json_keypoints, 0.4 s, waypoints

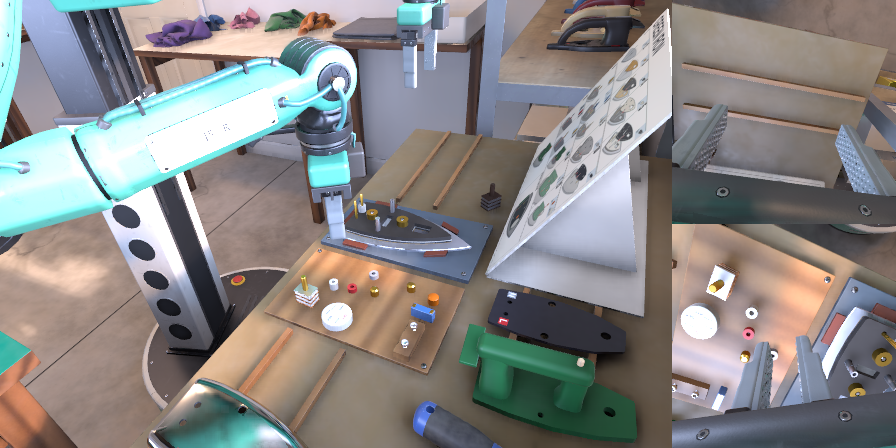R 406 -307 894, 0 0 -100, -22 98 0, 21. L 515 44 987, -1 0 -100, 33 94 0, 91. Base. Camera 527 -794 1254, -20 79 -58, 98 17 -11
{"right": {"points": [406.0, -306.4, 1014.4, 410.4, -326.6, 894.4, 401.4, -287.0, 894.3]}, "left": {"points": [516.4, 43.2, 1107.1, 533.6, 96.0, 987.1, 497.1, -9.0, 987.1]}, "base": [0.0, 0.0, 0.000]}

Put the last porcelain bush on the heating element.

{"right": {"points": [399.8, -342.3, 994.4, 411.5, -358.9, 874.4, 388.1, -325.8, 874.3]}, "left": {"points": [516.6, 43.7, 1106.9, 533.8, 96.5, 986.9, 497.3, -8.5, 986.9]}, "base": [0.3, -0.2, 0.000]}
